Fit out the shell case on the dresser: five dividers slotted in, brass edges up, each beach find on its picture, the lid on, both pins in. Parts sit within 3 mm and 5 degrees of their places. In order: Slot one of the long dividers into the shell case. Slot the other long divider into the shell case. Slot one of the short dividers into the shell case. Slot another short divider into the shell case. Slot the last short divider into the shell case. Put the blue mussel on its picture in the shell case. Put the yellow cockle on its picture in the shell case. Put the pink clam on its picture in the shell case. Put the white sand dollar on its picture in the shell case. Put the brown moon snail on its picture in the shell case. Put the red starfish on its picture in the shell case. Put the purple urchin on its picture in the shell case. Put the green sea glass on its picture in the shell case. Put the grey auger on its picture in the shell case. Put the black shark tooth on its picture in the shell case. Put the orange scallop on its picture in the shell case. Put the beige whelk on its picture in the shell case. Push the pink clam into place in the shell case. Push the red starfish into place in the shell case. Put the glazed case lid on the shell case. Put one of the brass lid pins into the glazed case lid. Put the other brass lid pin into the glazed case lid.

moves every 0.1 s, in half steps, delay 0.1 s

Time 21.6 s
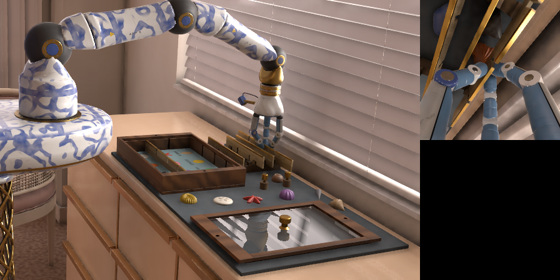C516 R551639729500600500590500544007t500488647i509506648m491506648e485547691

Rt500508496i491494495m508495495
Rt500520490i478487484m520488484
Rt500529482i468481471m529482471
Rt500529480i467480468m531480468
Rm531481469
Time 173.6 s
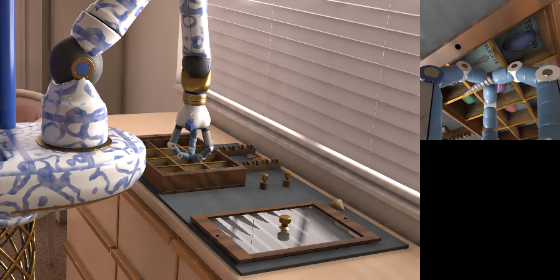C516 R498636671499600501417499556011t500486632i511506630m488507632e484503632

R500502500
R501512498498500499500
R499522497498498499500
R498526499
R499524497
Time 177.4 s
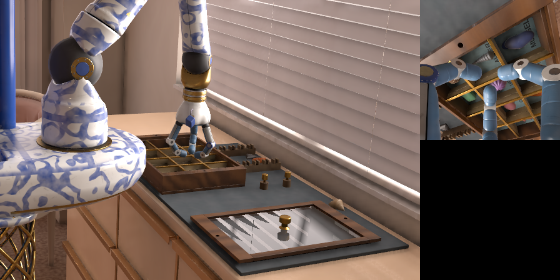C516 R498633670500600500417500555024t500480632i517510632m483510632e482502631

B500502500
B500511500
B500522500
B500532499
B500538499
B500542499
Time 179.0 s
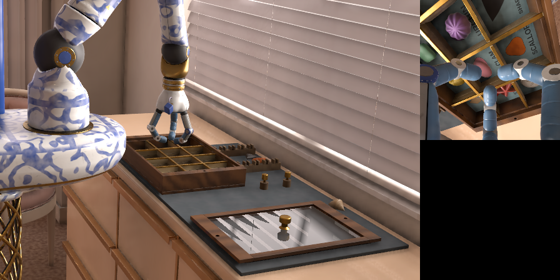C516 R483633700500600500417500555024t500480632i517510632m483510632e468502660

hold
B500504500
B500512500
B500523500
B500532500
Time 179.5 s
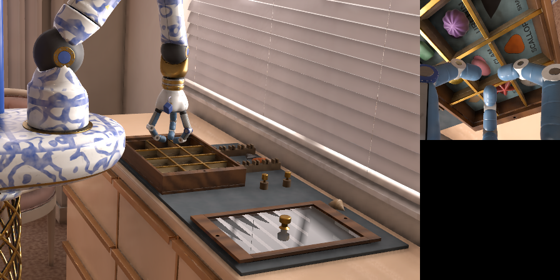C516 R482633702499600500417500555024t500480632i517510632m483510632e467502662

B500539500
B499544500
B499544500
B500543500
B500538500
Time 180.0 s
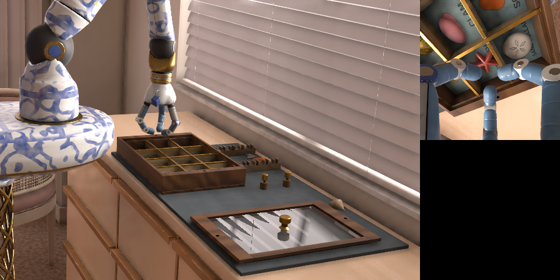C516 R472633721500600500417500555024t500480632i517510632m483510632e457502681

B500532500
B500522500
B500511500
hold
hold
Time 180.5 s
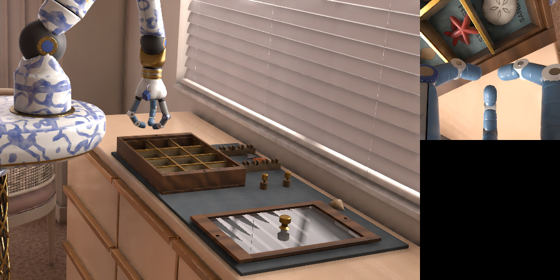C516 R466633734500600500417500555024t500480632i517510632m483510632e451502694

hold
Rt500500501i501501501m499500501
Rt500490508i509505508m491505508
Rt500471515i527516516m473515516
Rt500451515i544526515m456525515
Rt500453507i544526507m456525507
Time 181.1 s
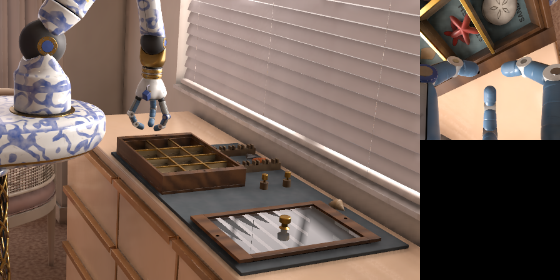C516 R466633734500600500417500555043t500470641i526514640m474515640e450502694

Rt500466500i531518499m469518499
Rt500482497
Rt500492498
hold
R504500500500502500500
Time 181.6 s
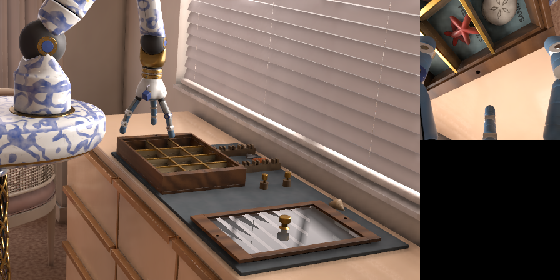C516 R466633734500600500417500555142t500419647i570541647m430540647e451502694

R518498500498510504500
R538496498497518505500
R567494498494530508500
R587492499490540511500
R600490498488546512500
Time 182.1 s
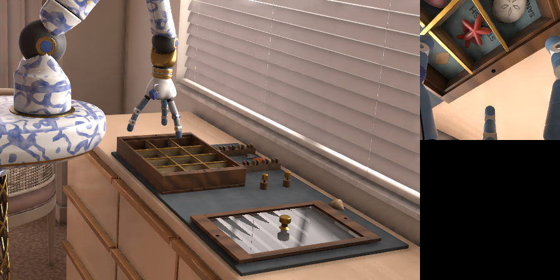C516 R474633734495600498425498567142t500418647i571541647m429541647e455504692

R605490498488550512500
R606492499486552511500
R607492497483550512500
R609490498482550509500
R606492499481548509500
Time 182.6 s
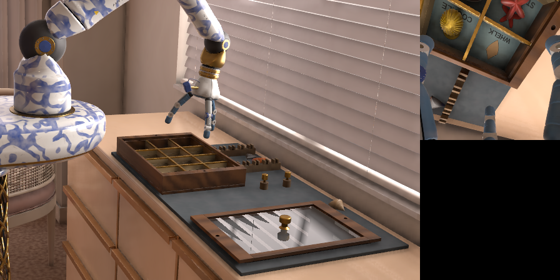C516 R502630733480597490464502593142t500418647i571541647m429541647e469519693

R597494501480544506500
R581494501482538505500
R559496501488526503500
R536498499491516500500
R515500500
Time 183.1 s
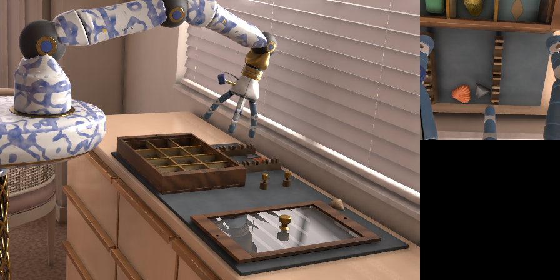C516 R526627733468593485500516599142t500418647i571541647m429541647e479547701

hold
hold
hold
R501500507499512497500
R501498516500528496500
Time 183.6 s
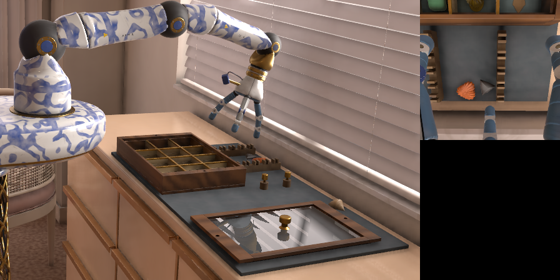C516 R528627733468593484505518598142t500418647i571541647m429541647e480551703

R501498527503546495500
R501498536503560495500
R501500540502568496500
R500500542503572499500
R500498542504574502500
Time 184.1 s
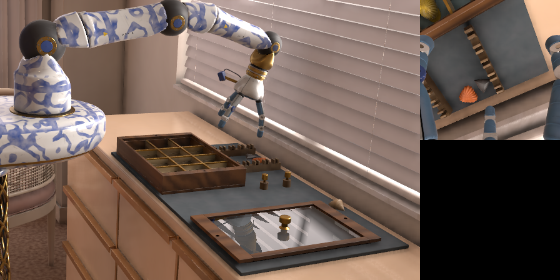C516 R528627743468595502554517583142t500418647i571541647m429541647e480550702

R501500540505570504500
R500514533505554504500
R501528522503536504500
R501542512503520504500
R501552503
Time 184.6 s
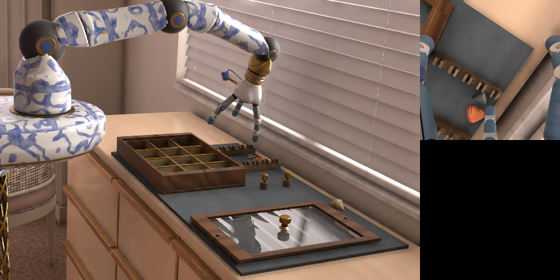C516 R528631752469593519586519547142t500418647i571541647m429541647e480548701

R500544500
R498532499
R498516495
R498504490
R499498488
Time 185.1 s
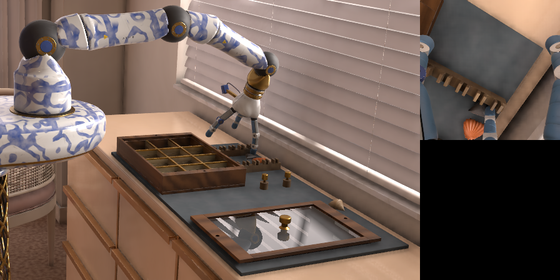C516 R528640751469593521587519546142t500418647i571541647m429541647e481554701

R498500486
R497500488
R498498490
R499498493
R499498497
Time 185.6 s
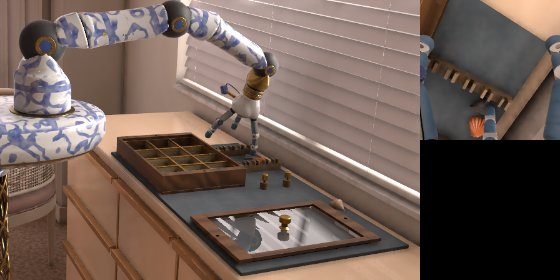C516 R527640748469593521587518546142t500418647i571541647m429541647e481551699

R500490500
R501476503
R502460501
R500448500
R499450497
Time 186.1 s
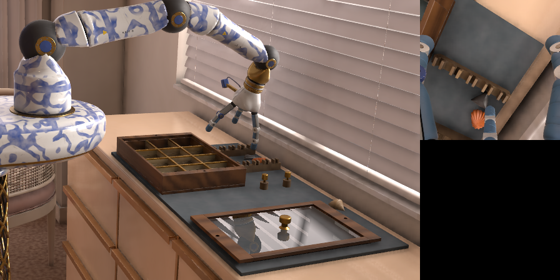C516 R527634748469593521587518546142t500418647i571541647m429541647e481548698

R499460497
R500478500
hold
hold
hold
R500496500504500506500
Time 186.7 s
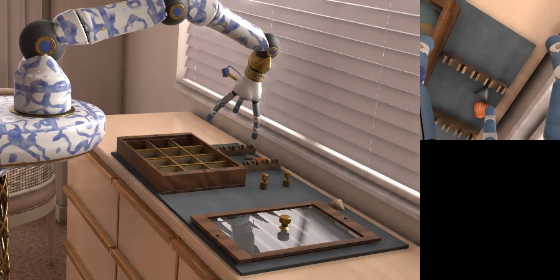C516 R527627748469593521587518546142t500418647i571541647m429541647e479543698

R500490500507500512500
R502490501509500513500
R501492503508500511500
R499496502506500507500
hold
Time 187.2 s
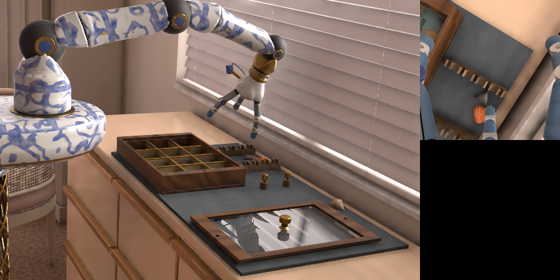C516 R527625748462589526585523547142t500418647i571541647m429541647e482549696

hold
R500498500
R500502500
R500516500
R501532498
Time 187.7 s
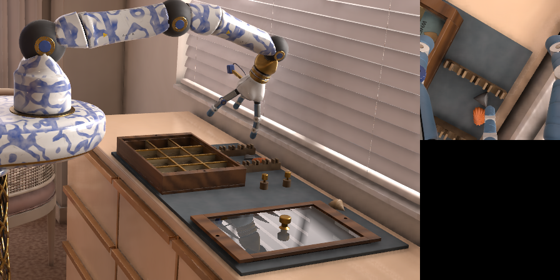C516 R527625748460588527585524547142t500418647i571541647m429541647e482550696

R501544498
R498548499
R498540499
R498528499
R495516491
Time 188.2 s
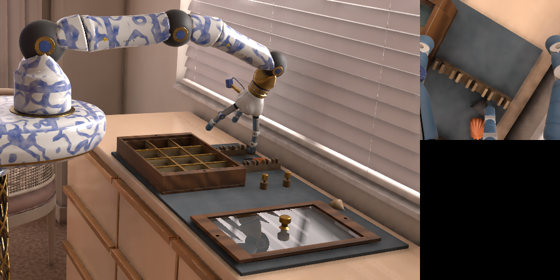C516 R527636748460588527585524547142t500418647i571541647m429541647e483556697

R489504482
R485498475
R482498476
R484498477
R485498475
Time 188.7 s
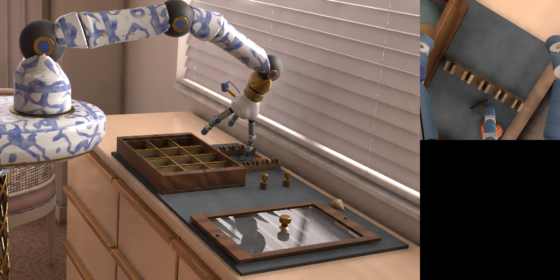C516 R524638743461588527585524547142t500418647i571541647m429541647e483549693

R484500477
R485500480
R491498487
R498496495
R502490501
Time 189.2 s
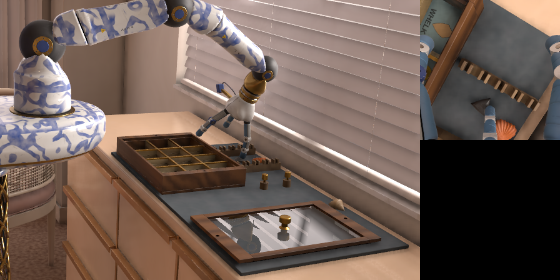C516 R520637738461588527585523547142t500418647i571541647m429541647e482543689

R501478503
R501460503
R500448500
R499450497
R499460497
